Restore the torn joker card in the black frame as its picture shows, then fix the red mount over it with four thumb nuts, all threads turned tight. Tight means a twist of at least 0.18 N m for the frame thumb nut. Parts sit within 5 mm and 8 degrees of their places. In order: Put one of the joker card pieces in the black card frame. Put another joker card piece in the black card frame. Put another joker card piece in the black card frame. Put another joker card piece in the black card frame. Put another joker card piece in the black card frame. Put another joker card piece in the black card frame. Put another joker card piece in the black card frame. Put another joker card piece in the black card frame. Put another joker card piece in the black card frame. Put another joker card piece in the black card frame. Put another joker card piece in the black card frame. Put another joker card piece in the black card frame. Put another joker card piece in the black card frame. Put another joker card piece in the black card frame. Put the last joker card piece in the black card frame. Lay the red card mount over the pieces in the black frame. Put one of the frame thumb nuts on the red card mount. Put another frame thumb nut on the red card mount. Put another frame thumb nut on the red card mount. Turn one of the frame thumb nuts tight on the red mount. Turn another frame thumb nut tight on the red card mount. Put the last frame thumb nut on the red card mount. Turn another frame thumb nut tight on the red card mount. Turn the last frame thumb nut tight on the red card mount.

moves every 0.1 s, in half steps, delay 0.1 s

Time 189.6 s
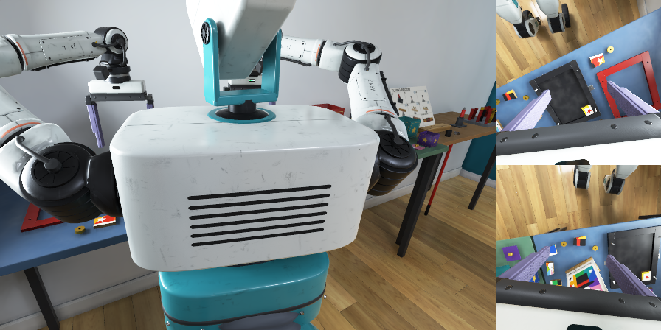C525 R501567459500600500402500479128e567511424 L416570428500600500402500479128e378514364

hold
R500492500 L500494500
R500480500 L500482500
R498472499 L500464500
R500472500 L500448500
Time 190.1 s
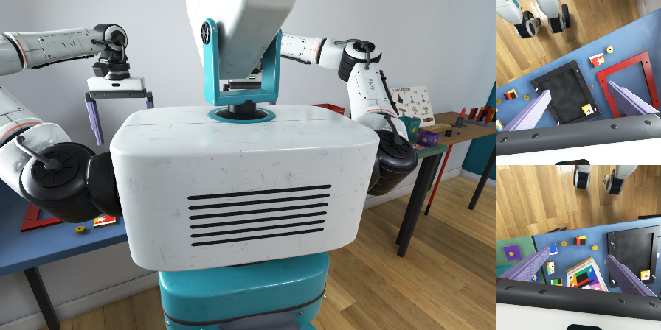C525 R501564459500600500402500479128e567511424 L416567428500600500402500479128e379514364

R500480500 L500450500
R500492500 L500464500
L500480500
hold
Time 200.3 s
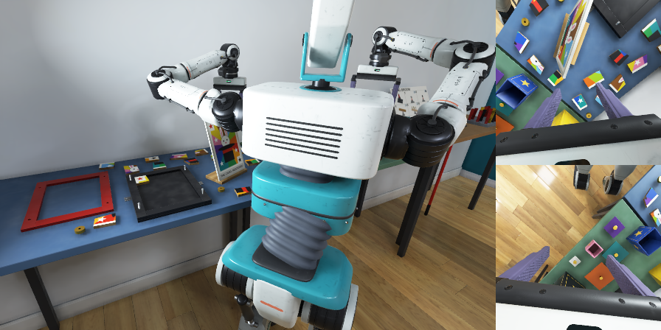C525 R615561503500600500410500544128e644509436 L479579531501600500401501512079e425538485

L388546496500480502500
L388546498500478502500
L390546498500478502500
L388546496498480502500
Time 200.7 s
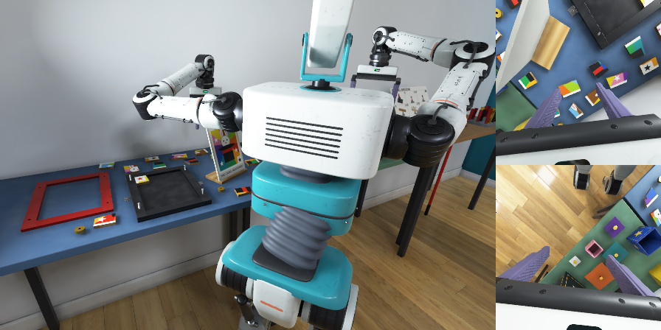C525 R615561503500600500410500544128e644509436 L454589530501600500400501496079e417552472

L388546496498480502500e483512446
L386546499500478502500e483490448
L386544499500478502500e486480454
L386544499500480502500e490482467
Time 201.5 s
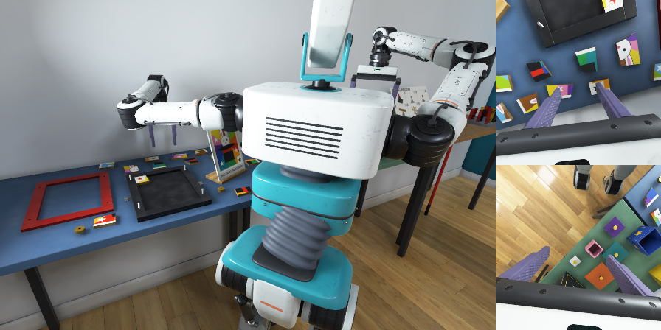C525 R615561503500600500410500544128e644509436 L406609529501600500406501465079e412554455

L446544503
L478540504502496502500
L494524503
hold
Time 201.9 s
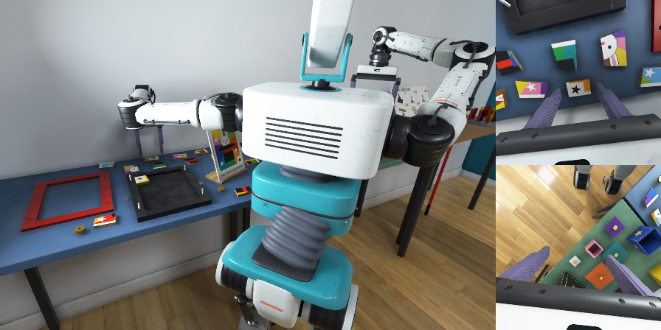C525 R615561503500600500410500544128e644509436 L393619528501600500410500457079e412554456

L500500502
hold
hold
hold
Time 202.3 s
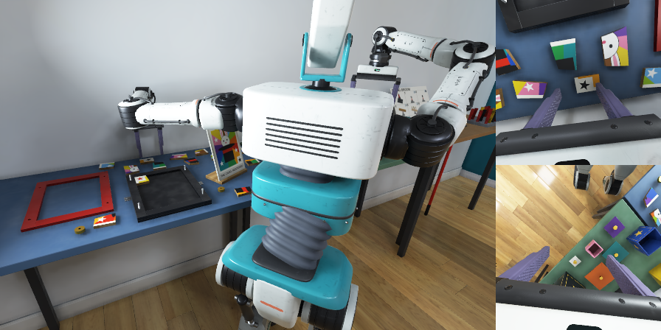C525 R615561503500600500410500544128e644509436 L393620529500600500410500456079e412554456

L498484500
L495470495
L481478483
L469496471500498500500
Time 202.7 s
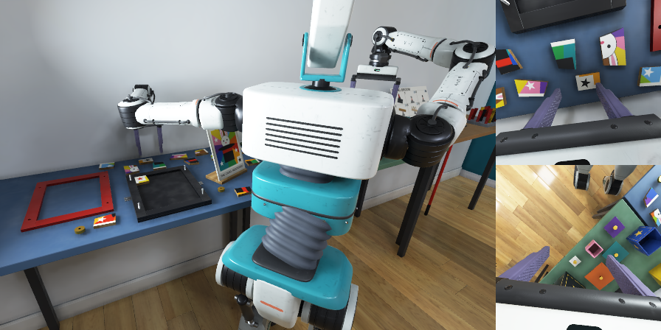C525 R615561503500600500410500544128e644509436 L392617528500600500410500457079e412554456

L474516478
L488528490500498500500
L498522498
hold
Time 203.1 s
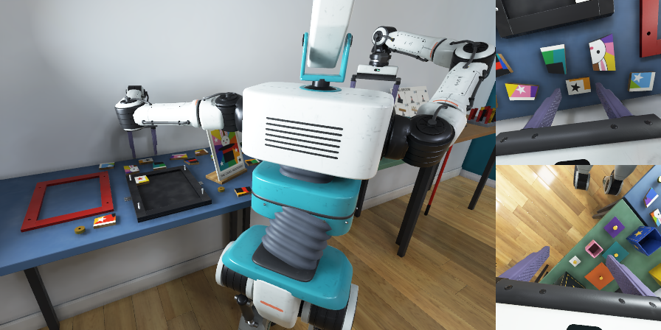C525 R615561503500600500410500544128e644509436 L387619524500600500410500455079e412554453

hold
hold
L500510500500500500489
L500522500e500508502
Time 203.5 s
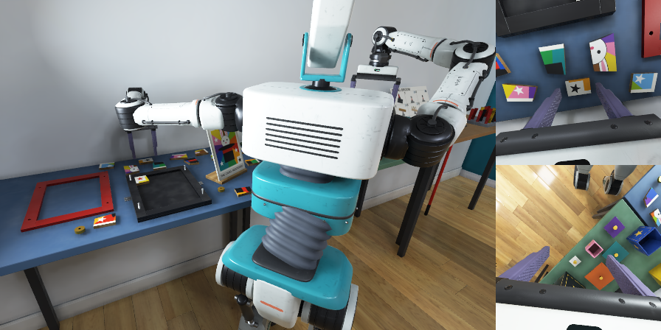C525 R615561503500600500410500544128e644509436 L387620524500600500411500455079e412554453

L500526500e500508502
L500522500e500508502
L500512498e500500498
L500504500e500500498
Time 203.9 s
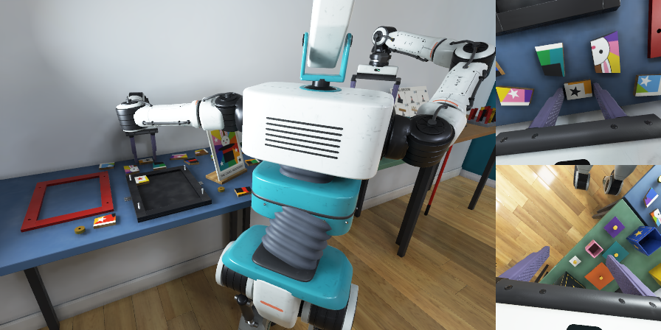C525 R615561503500600500410500544128e644509436 L387625524500600500411500455068e412555453

hold
L500500500500500500485
hold
hold
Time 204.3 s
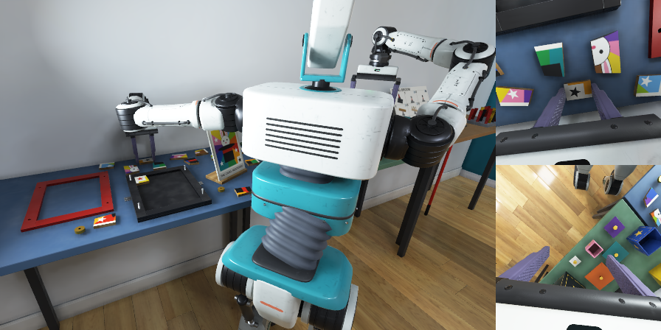C525 R615561503500600500410500544128e644509436 L387625524500600500411500455058e412555453

hold
L500500500500500500494
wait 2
L500490500
L500476500
L500458500
L500446500
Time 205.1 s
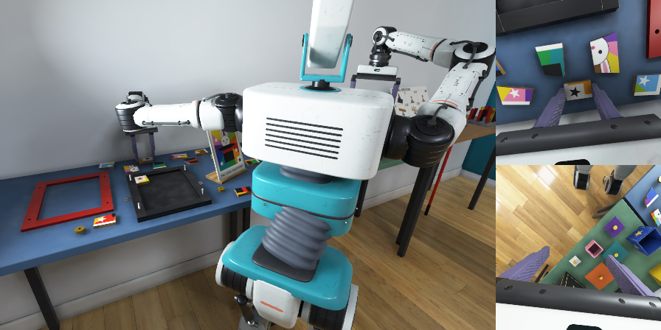C525 R615561503500600500410500544128e644509436 L387623524500600500411500455058e412555452

L502454500
L502470500
L500486500
hold
